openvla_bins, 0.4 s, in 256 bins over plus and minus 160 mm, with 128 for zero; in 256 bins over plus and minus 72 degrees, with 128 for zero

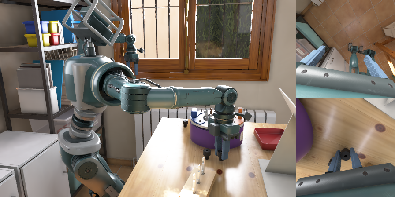R 254 192 885, 2 97 25, 38 22 -90, 25. L -103 -173 1664, 3 96 27, 48 22 -85, 110. Base. Camera 465, -3 -96 -27

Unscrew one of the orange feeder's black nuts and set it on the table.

128 131 128 128 128 128 44 128 128 128 128 128 128 255 128 128 128
